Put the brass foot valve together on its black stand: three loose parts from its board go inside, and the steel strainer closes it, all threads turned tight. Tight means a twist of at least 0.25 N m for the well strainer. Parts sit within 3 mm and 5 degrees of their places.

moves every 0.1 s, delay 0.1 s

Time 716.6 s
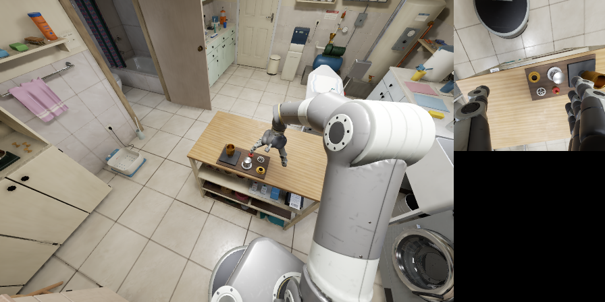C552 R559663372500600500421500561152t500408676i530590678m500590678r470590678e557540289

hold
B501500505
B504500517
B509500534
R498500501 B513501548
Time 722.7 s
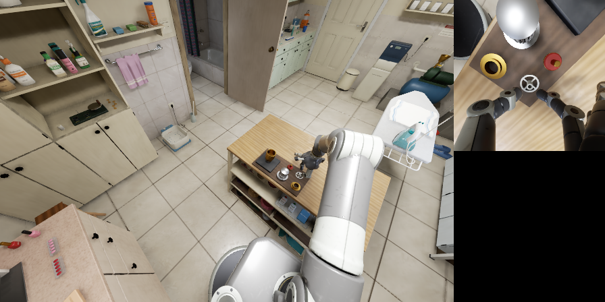C552 R626714375500600503512497599026t500474676i530624657m500524678r470624657e587579311

R501515501
R501514500
R500511500
R499507500
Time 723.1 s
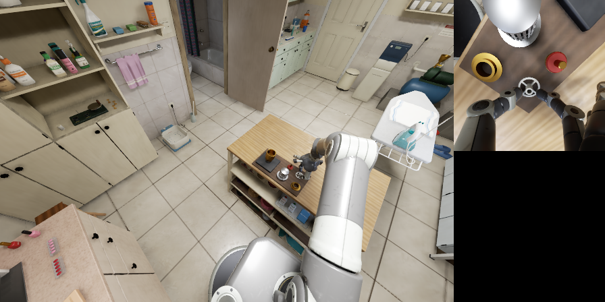C552 R626720376500600503512497599026t500474676i530624657m500524678r470624657e588583312

R500503500
R500502500
hold
hold
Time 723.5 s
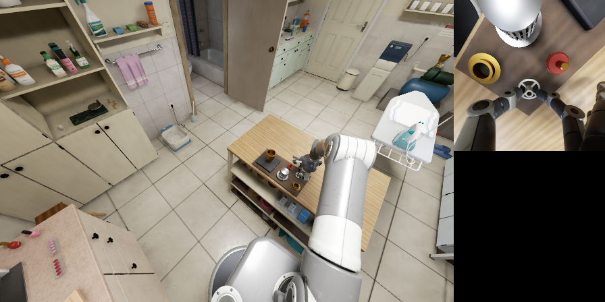C552 R626721376501600503512497599026t500474676i530624657m500524678r470624657e588584312

hold
Rt500505500m500495500
hold
Rt500505500m500495500
Rt500505500m500495500
Rt500505500m500495500
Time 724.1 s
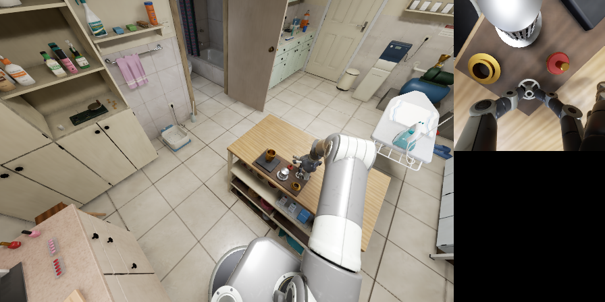C552 R626721376501600503512497599017t500479676i530624657m500519678r470624657e588584312

Rt500505500m500495500
Rt500501499m500497499
Rt500504498i500497503m500493497r500497503
Rt500507497i500493506m500489495r500493506
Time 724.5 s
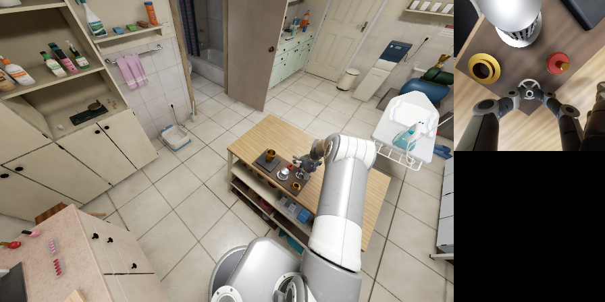C552 R626721376501600503512497599012t500481676i530624657m500517679r470624657e588584312

Rm500489495
R500498500t500508497i500492506m500489495r500492506
R500494500i500492506m500489496r500492506
R498486501500498500500i500492506r500492506
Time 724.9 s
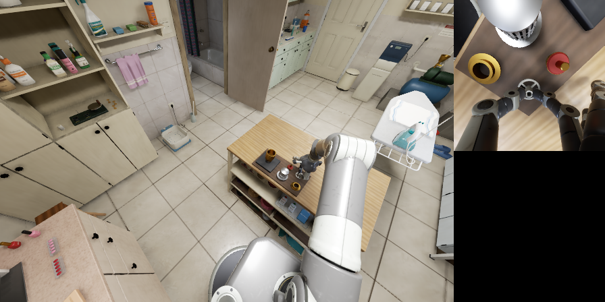C552 R626720376501600503512497599011t500481676i530616664m500515677r470616664e588583312

R495477502500496500500i500492505r500492505
R488468506500494500500i500492505r500492505
R478461512500491500500i500492505r500492505
R469461517500487500500i500492504r500492504e479478497
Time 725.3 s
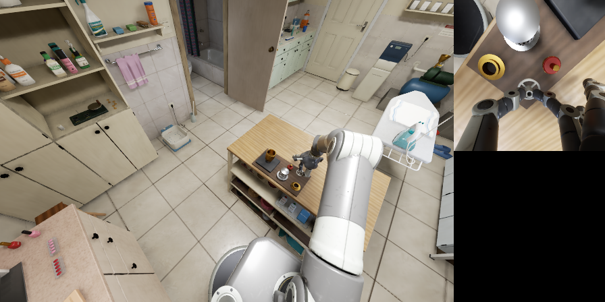C552 R622709378500600503504497600011t500482676i530606671m500516678r470606671e584574310

R464464520499485500500
R460469522499485500500
R459473524499484500500i500495502r500495502
R457477524499484500500
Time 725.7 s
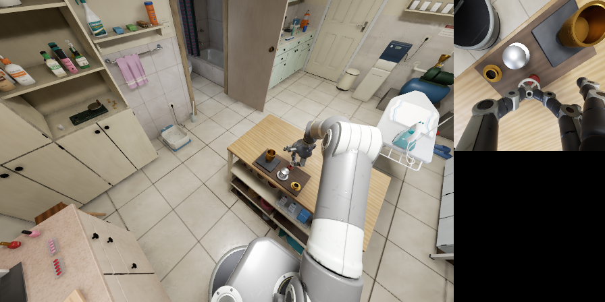C552 R604692389500600503478497598011t500482676i530598675m500516678r470598675e574568310

R455480525500485500500
R457485523500488501500
R461491521500491501500
R469498517500494500500
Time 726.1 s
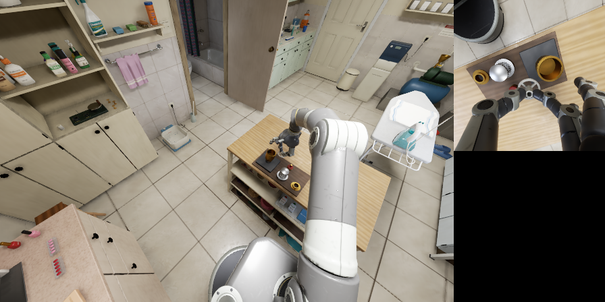C552 R587685398499600503461497592011t500482676i530595676m500516678r470595676e567569312

R477503513500497500500
R486506508500498500500
R494507504
R498505502
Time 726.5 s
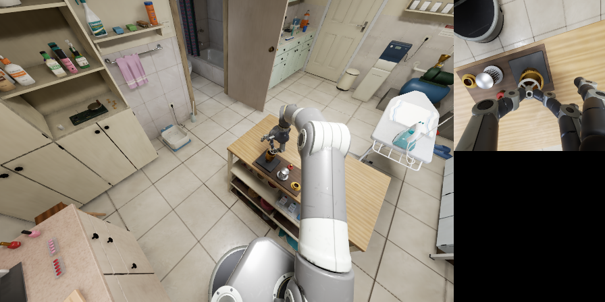C552 R578687403499600502457498590011t500482676i530595676m500516678r470595676e563573315

hold
hold
hold
hold
hold
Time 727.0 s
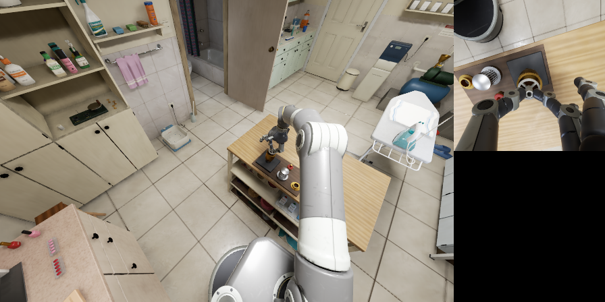C552 R578688403499600502457497590011t500482676i530595676m500516678r470595676e563573315

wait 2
R502502501
R504505502501500500500
R504508501
R502509500
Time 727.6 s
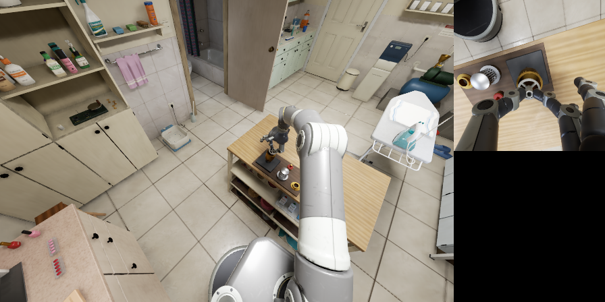C552 R579690404499600503457497590011t500482676i530595676m500516678r470595676e564574315

R501509500
R500508501
R500510501
R500510500
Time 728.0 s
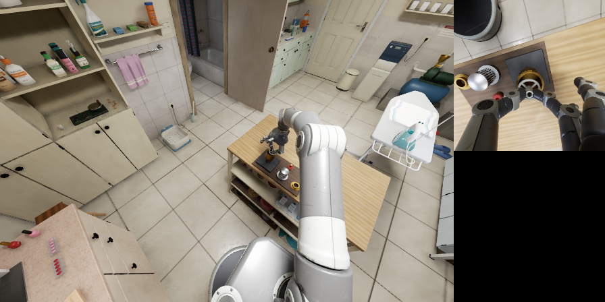C552 R579692404499600504457496590010t500483675i530595676m500516678r470595676e565576317

R500510500
hold
hold
R500505501
R500501500
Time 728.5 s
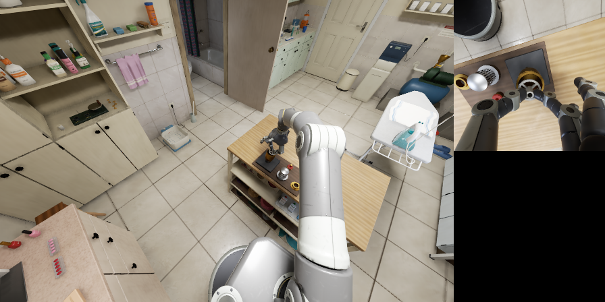C552 R579692404499600504457496590010t500483674i530595676m500516678r470595676e565576317

R500497500
R500493500
R500491500
R500491500
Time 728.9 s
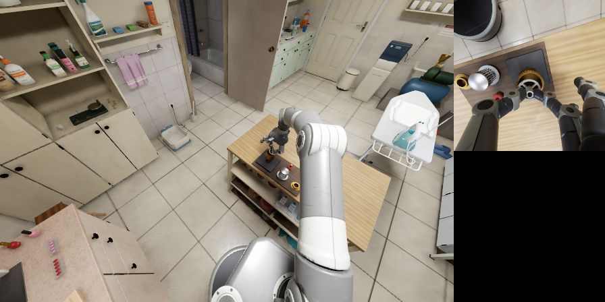C552 R579689404499600503457497590010t500483675i530595676m500516678r470595676e564574315

R500495500
hold
hold
hold
hold
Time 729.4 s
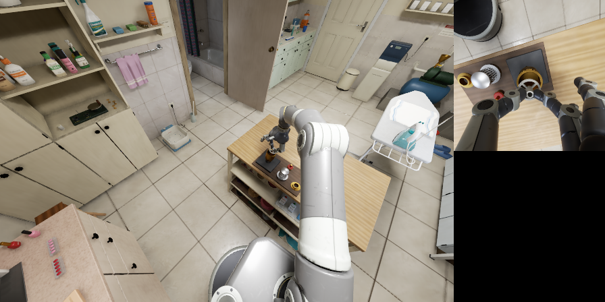C552 R579688404499600503457497590010t500483675i530595676m500516678r470595676e564573315

R497501499
R495502498500500501500
R494504497
R496505497
R498507499
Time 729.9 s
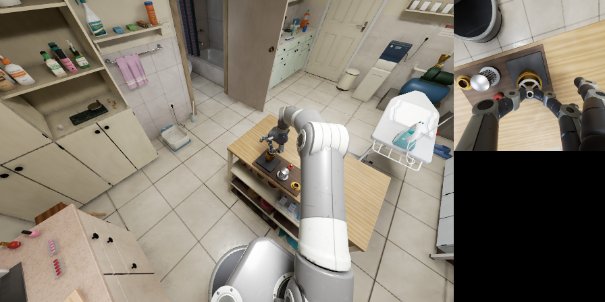C552 R577689403498600503457496590010t500483675i530595676m500516678r470595676e564573315

R499507500
R500508500
R500507500
R500506500
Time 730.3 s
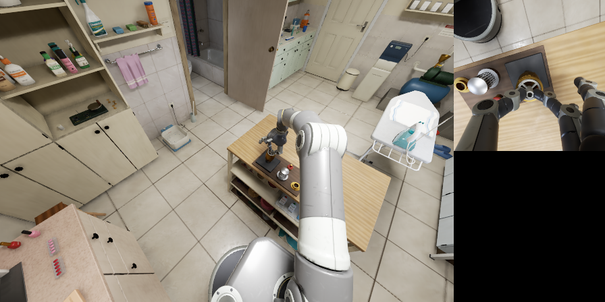C552 R577692403498600503457496590010t500483675i530595676m500517678r470595676e564575316

R499506499
hold
hold
hold
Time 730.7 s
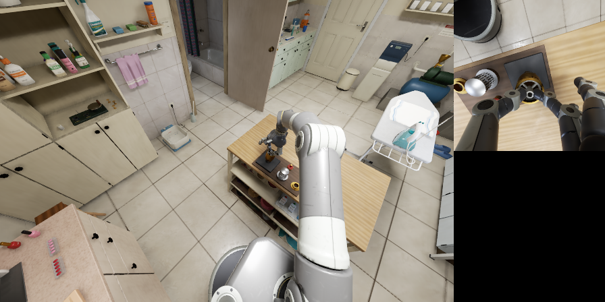C552 R577694403498600503457496590010t500483675i530595676m500517678r470595676e564575316

hold
Rt500505499m500491497
R500498500t500502500m500497499
R500495500t500499500m500501500
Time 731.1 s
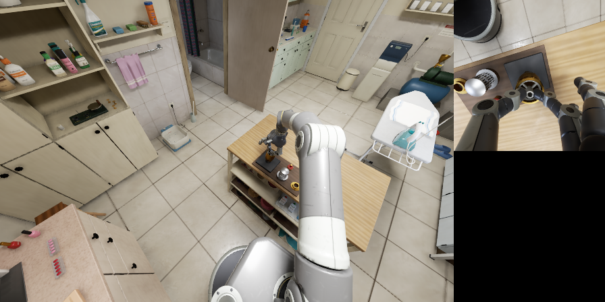C552 R577694403498600503457496590011t500483675i530595676m500517678r470595676e564575316

R500494500t500498500m500502500
R500496500t500497500m500502500
hold
hold
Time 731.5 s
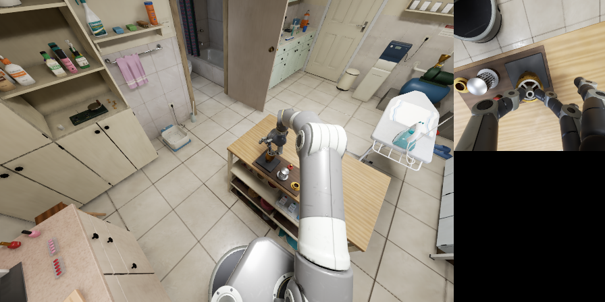C552 R577692403498600503457496590016t500481675i530595676m500519679r470595676e564574316

Rt500499500i500514493r500514493
Rt500498500i500520489r500520489
Ri500522486m500500499r500522486
R501499500t500496500i500515489m500503499r500515489
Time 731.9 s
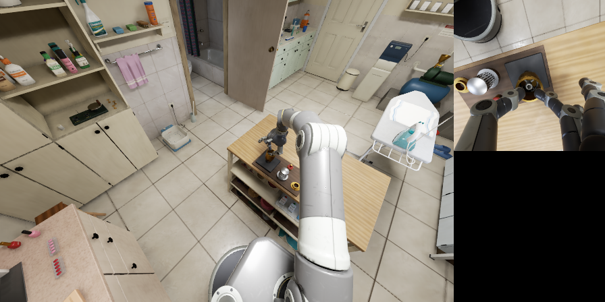C552 R577692403498600503457496590017t500479675i530610668m500520679r470610668e564574316

R504494499i500510492r500510492
R508489497i500506495r500506495
R519488492i500504497r500504497
R531491487
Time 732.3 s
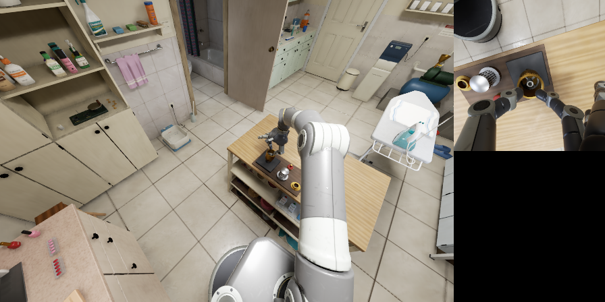C552 R579689402498600504457496590023t500476675i530623658m500523678r470623658e566571314

R543496484501499500500i500501499
R548503482
R548513482501499501500
R544522483i500503497e524509498
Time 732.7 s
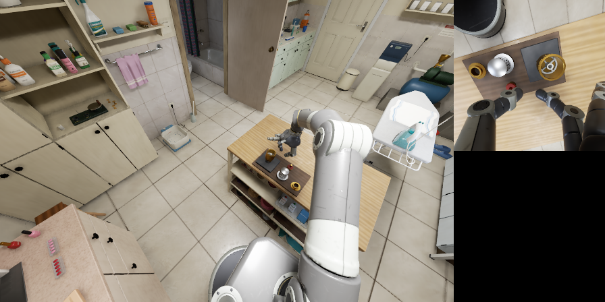C552 R598688395498600505455495589024t500476675i530622659m500523678r470625657e577569310

R533529488500499500500
R522532492
R512529495
R505523498501500500500
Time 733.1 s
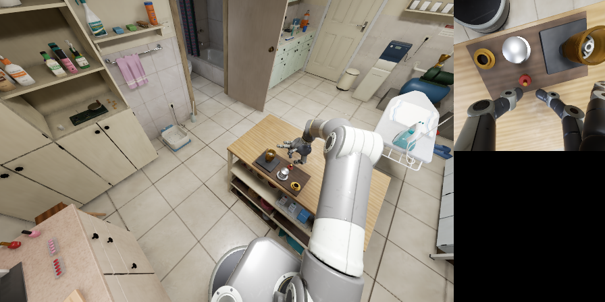C552 R612701389497600505455495589024t500476675i530622659m500523678r470624657e584576311

R501515500
R500508500
hold
R500501499
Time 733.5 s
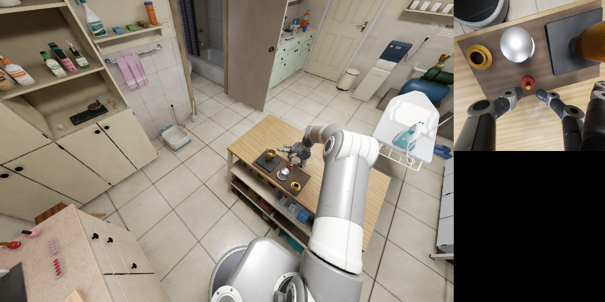C552 R612707389497600505454494589024t500476675i530622659m500523678r470624657e585579312

hold
R500501500
hold
R500500500
